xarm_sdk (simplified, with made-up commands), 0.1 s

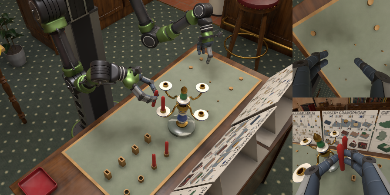R 603 -134 261, 82 26 -51, 31 -95 1, 9, tips 0 -14 145, 12 13 146, -12 13 146. L 523 331 145, 1 0 -100, 87 -50 0, 65, tips 0 41 145, 12 -40 146, -12 -40 147. Base. Camera 1182 -725 1112, -50 48 -72, 72 70 -4
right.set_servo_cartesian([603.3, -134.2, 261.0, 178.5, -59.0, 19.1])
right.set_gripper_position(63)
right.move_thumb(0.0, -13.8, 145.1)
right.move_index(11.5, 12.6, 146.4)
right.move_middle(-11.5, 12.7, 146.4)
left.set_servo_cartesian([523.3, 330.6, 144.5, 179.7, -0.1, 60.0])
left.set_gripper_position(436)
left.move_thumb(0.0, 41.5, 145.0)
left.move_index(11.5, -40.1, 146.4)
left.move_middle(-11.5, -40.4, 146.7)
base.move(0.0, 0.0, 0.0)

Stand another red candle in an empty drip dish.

right.set_servo_cartesian([582.9, -75.2, 285.7, 179.9, -64.4, 28.4])
right.set_gripper_position(0)
right.move_thumb(0.0, -3.8, 141.1)
right.move_index(11.5, 4.0, 142.9)
right.move_middle(-11.5, 4.5, 143.2)
left.set_servo_cartesian([523.3, 330.5, 144.5, 179.7, -0.2, 60.0])
left.move_thumb(0.0, 41.7, 145.0)
left.move_index(11.5, -40.5, 146.5)
left.move_middle(-11.5, -40.7, 146.8)
